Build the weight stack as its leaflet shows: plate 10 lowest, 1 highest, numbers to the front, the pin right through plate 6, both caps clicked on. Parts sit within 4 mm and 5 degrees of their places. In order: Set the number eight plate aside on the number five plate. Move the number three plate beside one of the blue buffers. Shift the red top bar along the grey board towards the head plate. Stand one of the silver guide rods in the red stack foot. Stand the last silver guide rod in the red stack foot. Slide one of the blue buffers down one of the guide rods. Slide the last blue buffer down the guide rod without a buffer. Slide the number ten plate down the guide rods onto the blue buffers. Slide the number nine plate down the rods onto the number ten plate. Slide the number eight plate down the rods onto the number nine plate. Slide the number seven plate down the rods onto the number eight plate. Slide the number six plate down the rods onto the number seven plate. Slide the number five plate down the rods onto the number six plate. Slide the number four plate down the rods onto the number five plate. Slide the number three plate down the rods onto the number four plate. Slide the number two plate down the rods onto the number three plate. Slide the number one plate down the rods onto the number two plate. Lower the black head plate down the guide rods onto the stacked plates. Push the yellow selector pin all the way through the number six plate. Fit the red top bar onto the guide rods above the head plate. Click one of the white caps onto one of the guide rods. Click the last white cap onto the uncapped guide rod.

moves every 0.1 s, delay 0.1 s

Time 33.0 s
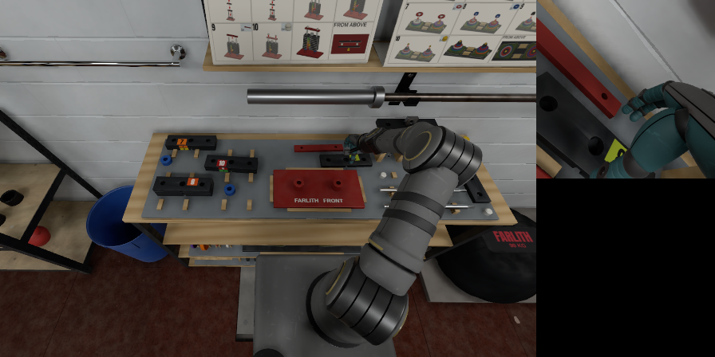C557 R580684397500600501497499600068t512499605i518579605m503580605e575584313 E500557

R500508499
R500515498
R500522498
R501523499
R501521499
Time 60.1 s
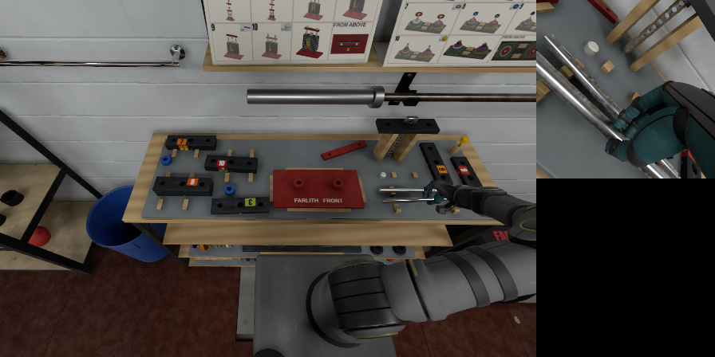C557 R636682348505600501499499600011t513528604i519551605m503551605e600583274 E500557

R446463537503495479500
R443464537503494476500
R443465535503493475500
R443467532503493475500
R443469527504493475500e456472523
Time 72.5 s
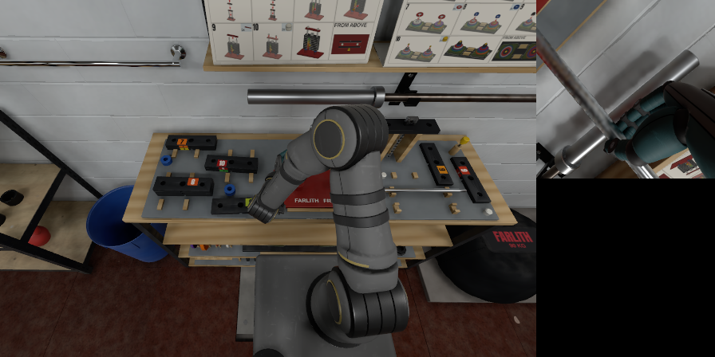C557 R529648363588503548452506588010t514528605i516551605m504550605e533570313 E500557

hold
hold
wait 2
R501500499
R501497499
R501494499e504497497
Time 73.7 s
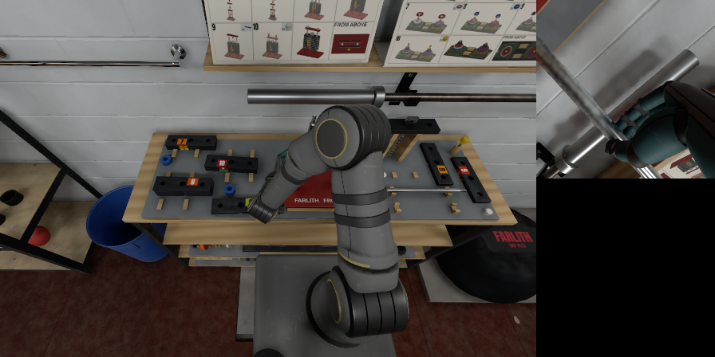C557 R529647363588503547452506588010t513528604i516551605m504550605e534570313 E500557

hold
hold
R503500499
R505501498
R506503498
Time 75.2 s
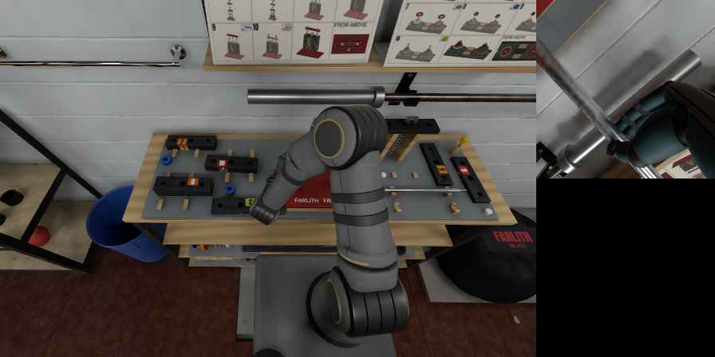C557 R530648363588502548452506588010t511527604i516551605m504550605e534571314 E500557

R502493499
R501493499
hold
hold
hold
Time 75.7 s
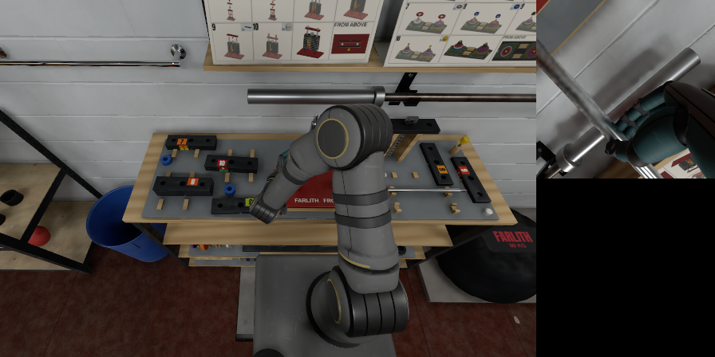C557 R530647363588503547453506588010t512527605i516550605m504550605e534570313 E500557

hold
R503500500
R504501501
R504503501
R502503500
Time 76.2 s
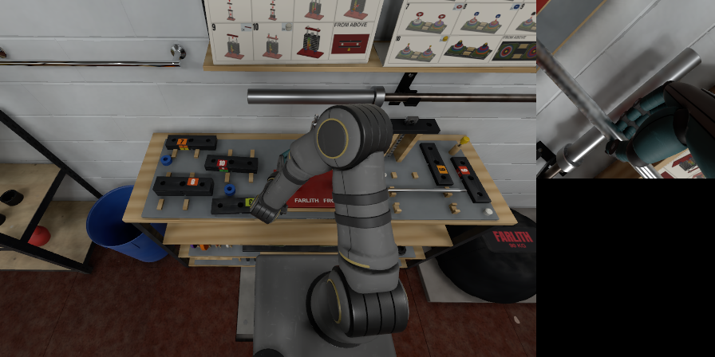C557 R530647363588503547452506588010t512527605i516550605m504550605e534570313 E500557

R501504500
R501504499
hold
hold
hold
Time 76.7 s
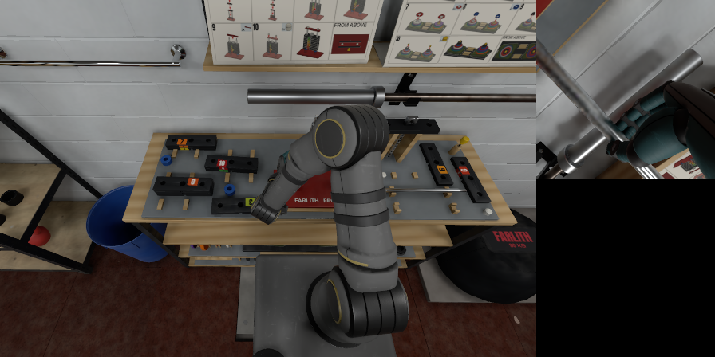C557 R531648363588502547452506588010t511527604i516550605m504550605e534571314 E500557

R501499499
R501496499
R501494499
R501492500
hold
hold
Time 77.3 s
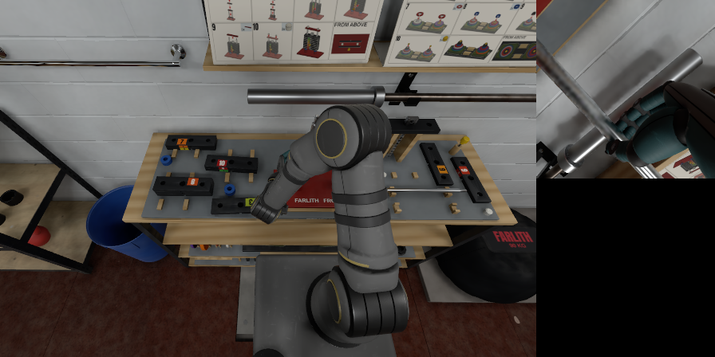C557 R531647363588503547452506588010t512527605i516550605m504550605e534570313 E500557

R501497499
hold
hold
R501500502t501519492i501487495
R501501504
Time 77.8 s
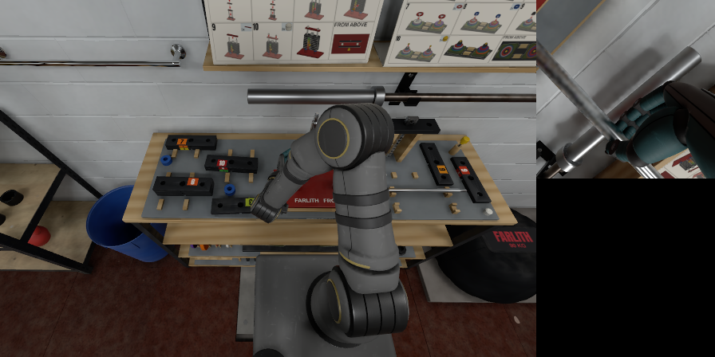C557 R531646363588503547452506588010t512527605i516550605m504550605e534569312 E500557

R501503504
R501504502
R501504501
R501504500
hold
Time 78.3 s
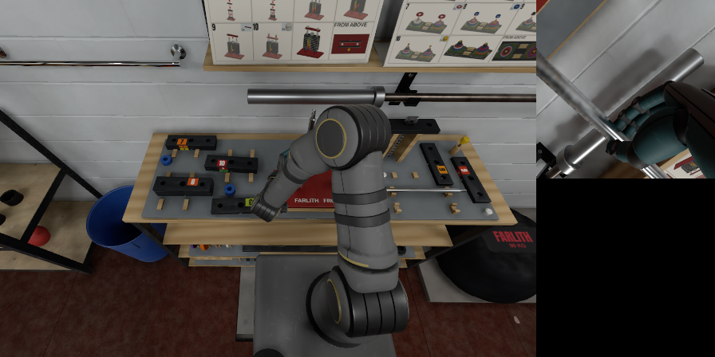C557 R531648364588502547453506588010t512528604i519550605m504551605e534571313 E500557

hold
Rt503518494
R501502499
hold
Rt504519493m500493497
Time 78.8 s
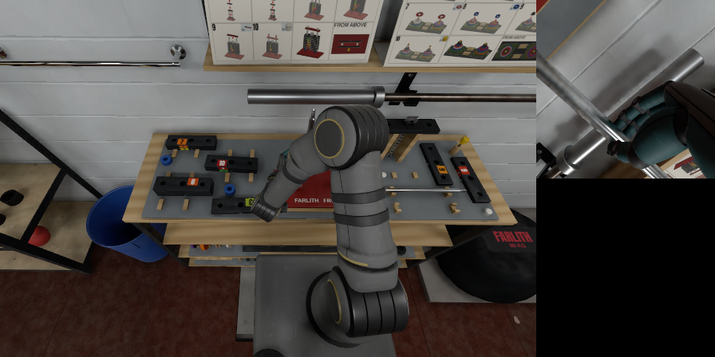C557 R530648365588502547453506588010t510528604i519550605m504552605e534571314 E500557

hold
R501499499
R501497499t505519493
R501494499
R501493499
R501493499
hold
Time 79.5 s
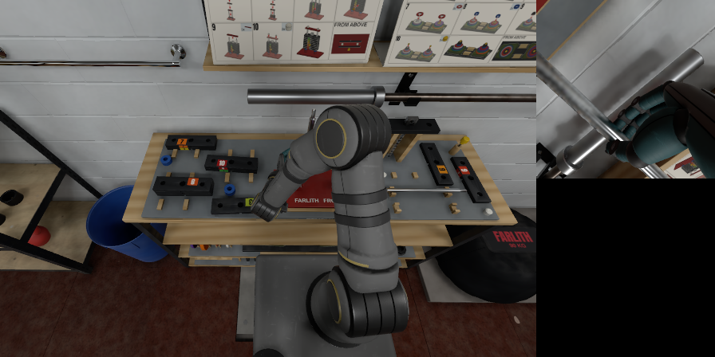C557 R530647364588503548452506588011t513528604i519550605m504551605e534570313 E500557

hold
hold
hold
R499499497
R497500494
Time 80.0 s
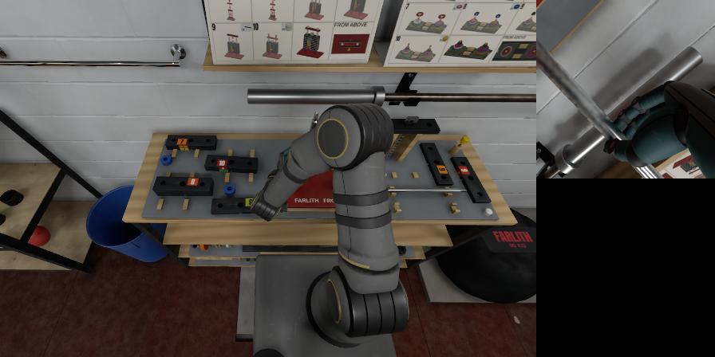C557 R530646364588503547452506588010t514527604i519550605m504550605e534569312 E500557

R496502494
R497503495
R499505497
R501505498e501507506
hold
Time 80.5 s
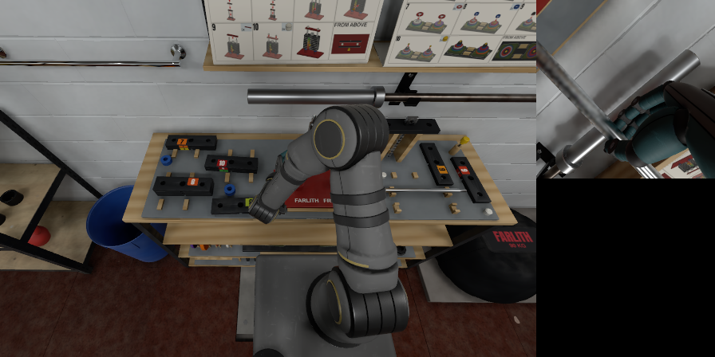C557 R529648363588502547452506588010t514527604i519550605m504550605e533570313 E500557

hold
hold
hold
R501500499
R501497499
R501495499
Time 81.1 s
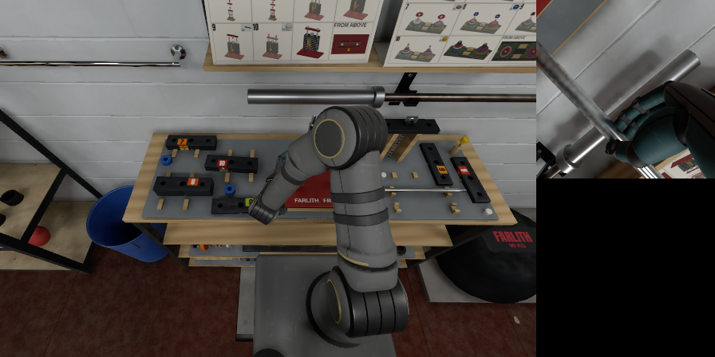C557 R529648363588502547453506588010t512527604i518550605m503550605e534571314 E500557

R501493500
hold
hold
hold
R501498499
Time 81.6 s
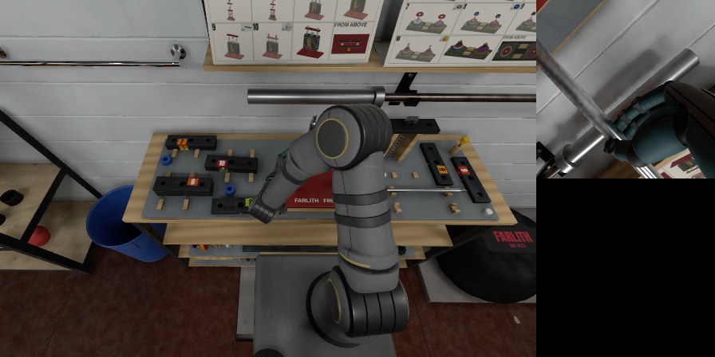C557 R529647363588503547452506588010t514527604i519550605m504550605e534570313 E500557

hold
hold
E492500
E468500
E434500
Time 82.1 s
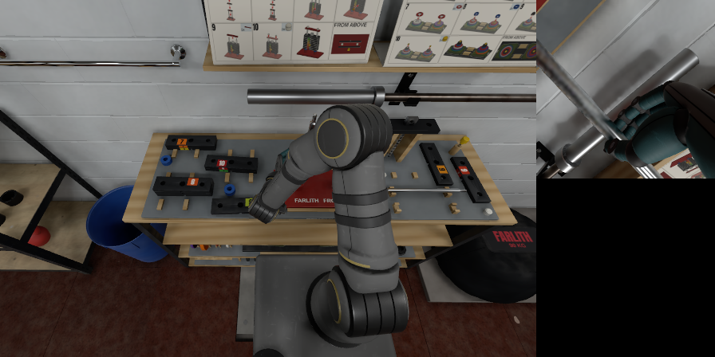C557 R529646363588503547452506588010t514527604i519550605m504550605e534570313 E500557

E403500
E386500
Rt500519493m500495498 E390500
E415500
hold
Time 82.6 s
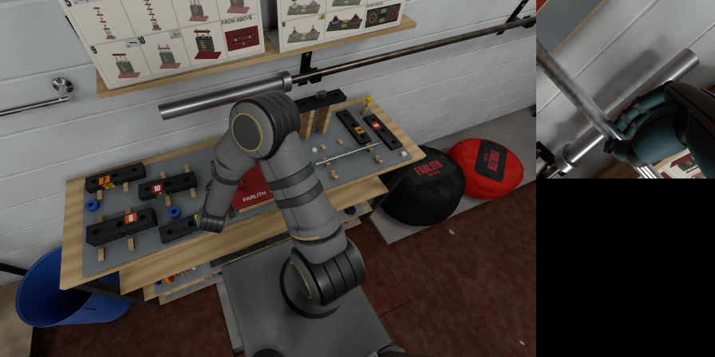C557 R471646362559503581419506559010t514527604i519550605m504550605e497570318 E475557

hold
hold
hold
hold
hold
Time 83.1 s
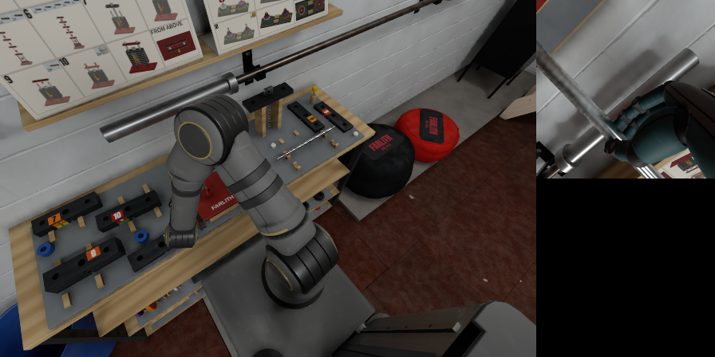C557 R449646354544503590410506544010t514527604i519550605m503550605e483570316 E464557

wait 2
R501498500501500500500
hold
R500499501502500500500
hold
R500499501502500500500
hold
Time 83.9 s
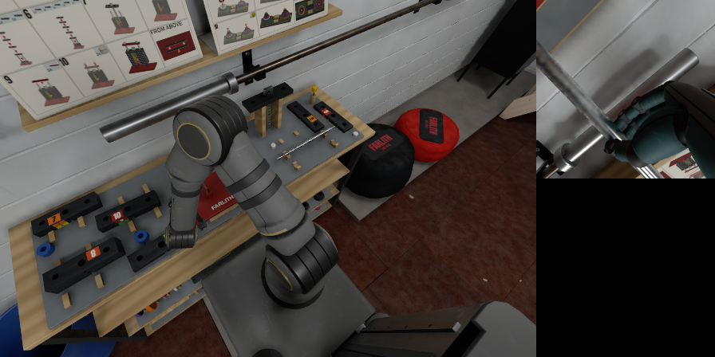C557 R449647354544501590410506544010t514527604i519550605m503550605e482570316 E464557

R501499501502500500500
hold
hold
R501499501501500500500
R501499501502500500500
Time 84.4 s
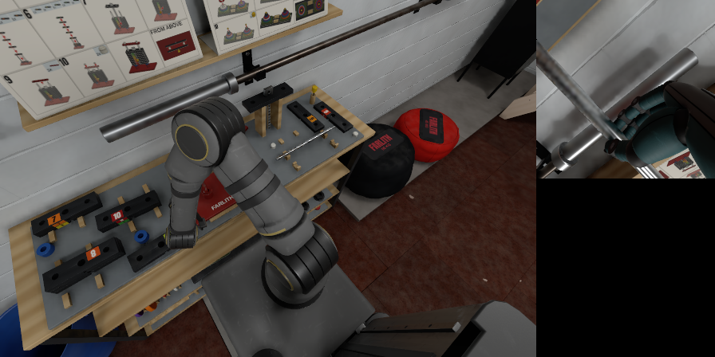C557 R449647354544499590410505544010t514527604i519550605m503550605e481571316 E464557

hold
hold
R501499500501500500500
R500499500502500500500
hold
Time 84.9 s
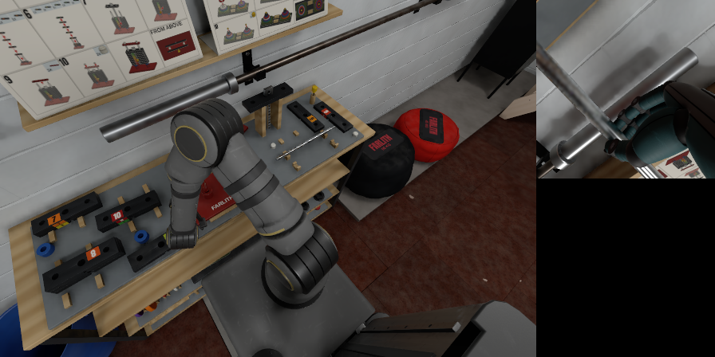C557 R449647355544498590410504544010t514527604i519550605m503550605e480572317 E464557

R500499501
Rt499519493i498487495
hold
hold
R501499499
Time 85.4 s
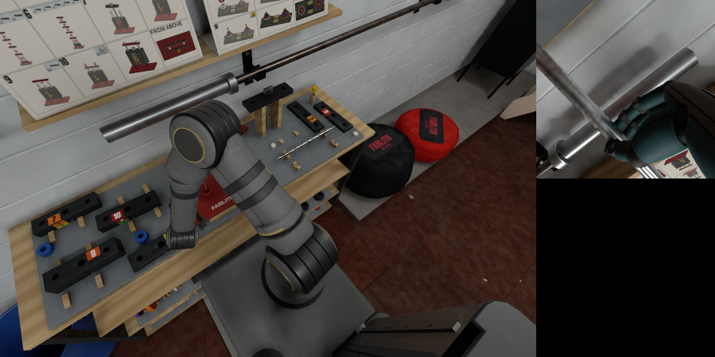C557 R449647355544496590410504544010t513527604i518550605m503550605e480573317 E464557

R501501497
R501502497
R501503498
R502503499
R502503500
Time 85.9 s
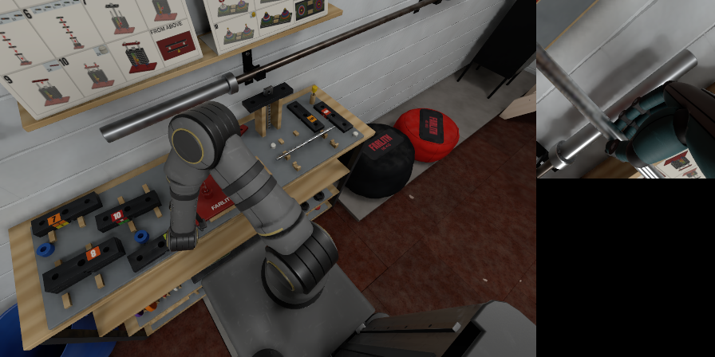C557 R449648354544496590410504544010t513527604i518550605m503551605e479574317 E464557

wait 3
R501499500
hold
hold
R501501501
R501505502
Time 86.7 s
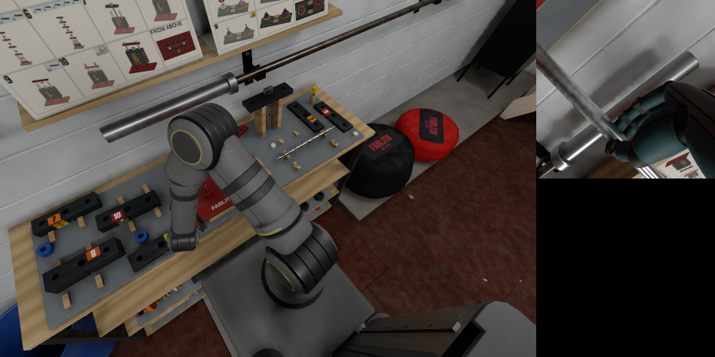C557 R449649354544496590410504544010t513527604i518550605m503551605e478575317 E464557

R501509502
R501511502
R502512501
R502512501
R502512500e490510497
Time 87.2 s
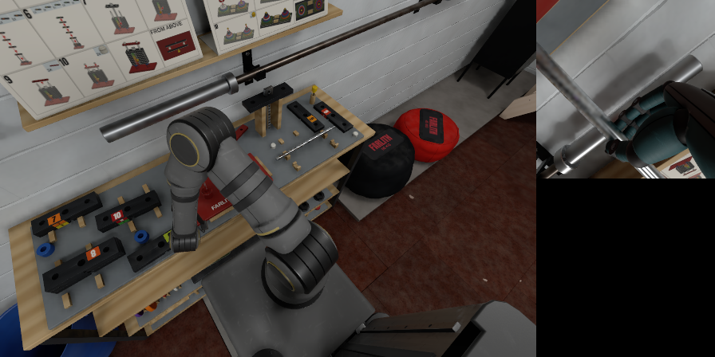C557 R449653355544496590410504544010t513528604i518550605m503551605e477578318 E464557

R501510500e489508493
hold
hold
hold
R501500500500500500500
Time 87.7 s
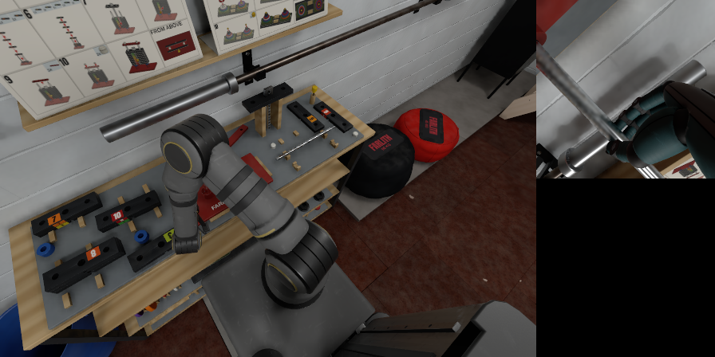C557 R449656355544496590410503544010t512528604i518550605m503551605e473581317 E464557

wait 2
R501501500t501514495i499490497m501495498
Rt500505499i500497499m500498499
Rt500499500i500501500m500501500
Rt500499500
Rt501499500i500502500m500502500
Rt501498500i500502500m500503500
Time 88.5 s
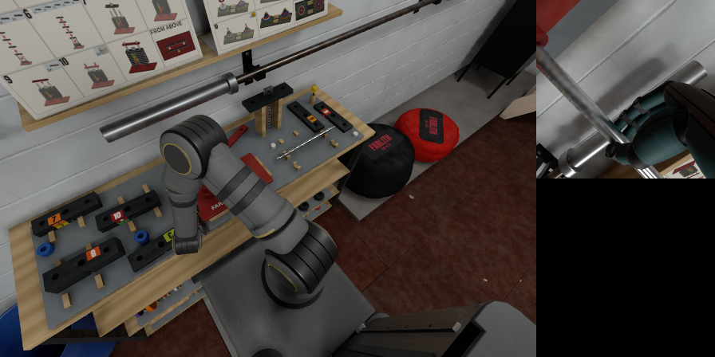C557 R449657355544496590410503544014t511525605i518552605m503552605e473581317 E464557

Rt501495500i500506500m500506500
Rt501490500i500510500m500511500
Ri500509500m500509500
Ri500506500
hold
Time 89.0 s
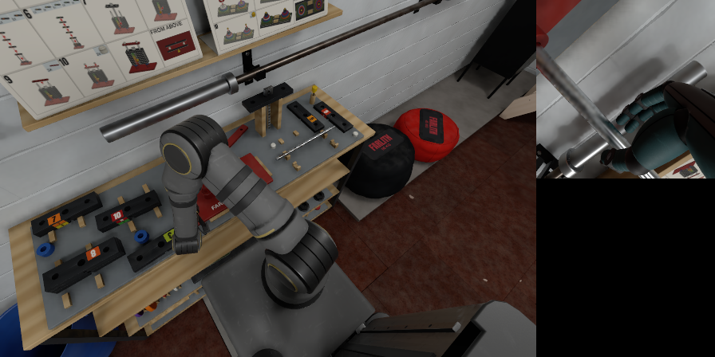C557 R449657355544496590410503544033t512516605i518562605m503563605e473581317 E464557

hold
hold
hold
R497499492e494500492
R493500484e489500485
R493501476498501502500e486498478
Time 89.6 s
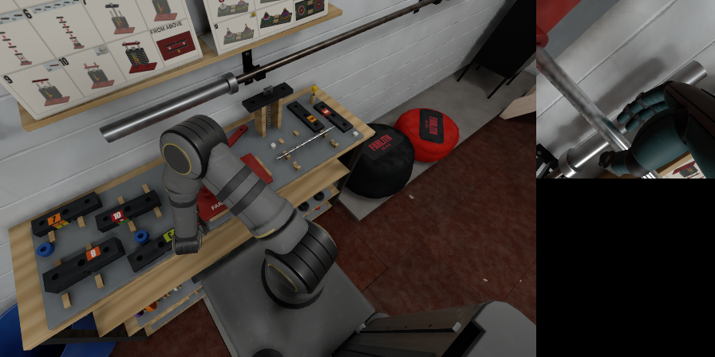C557 R449657355544496590410503544036t512515605i518563605m503564605e473581317 E464557

R498502474497501503500e487496477
R508504477495502505500e491493478
R518505483494503506500e495492483
R529508490492505507500e502491492
R538509497490506509500
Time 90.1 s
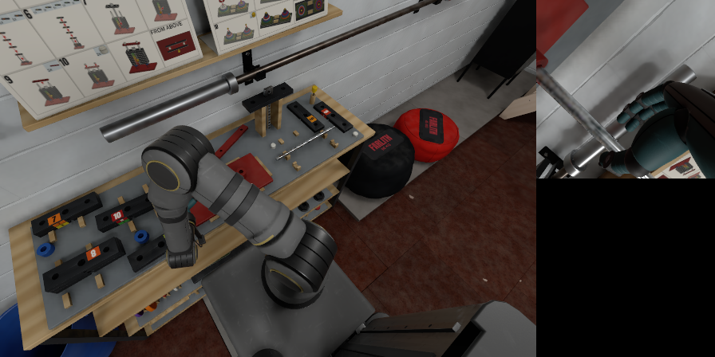C557 R449658346545501589411502545036t512515605i518563605m503564605e469579309 E464557

R544511506487507511500
R546511514486508512500
R545512523485509513500
R543512530484510514500
R541511536483510516500
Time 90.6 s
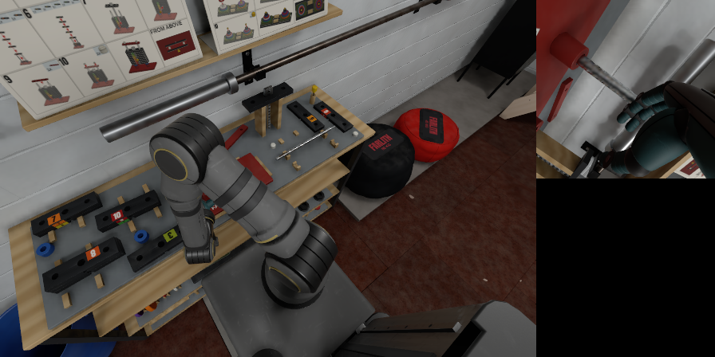C557 R464663348551522583415498553036t512515605i518563605m503564605e474574312 E464557

R538510539483510516500
R535509541483509517500
R533508541483509517500
R531507541483508518500e543481509
R531506541483507518500e543483507
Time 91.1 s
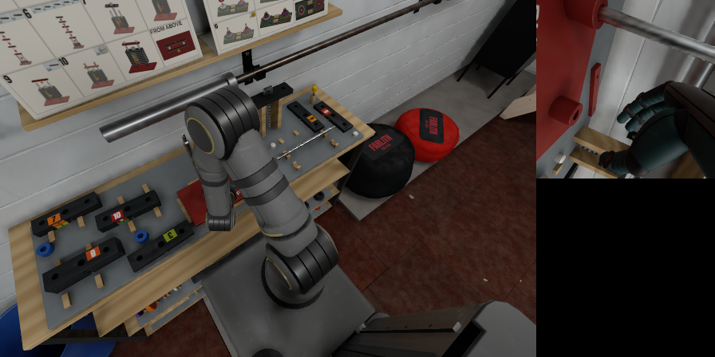C557 R478668362553551568424494565036t512515605i518563605m503564605e488566317 E464557

R531506540483506518500e542486506
R531505540483506518500e540489505
R531505539482505518500
R532504539482505519500
R535504537482504519500
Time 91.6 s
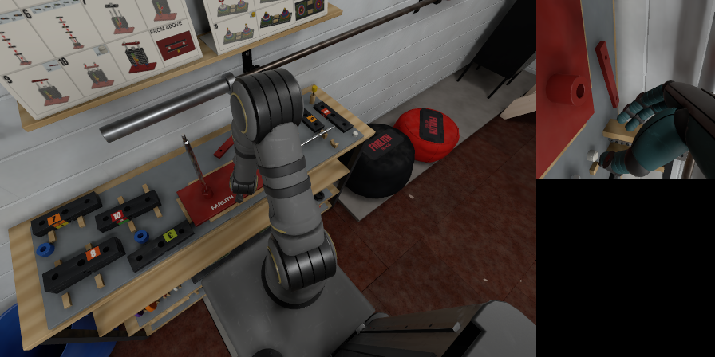C557 R489672377543576548432492573036t512515605i518563605m503564605e504561320 E464557

R538503536483504519500
R541503535482503518500
R543503534482503518500e570515510
R547503533482502518500
R551501532483503517500
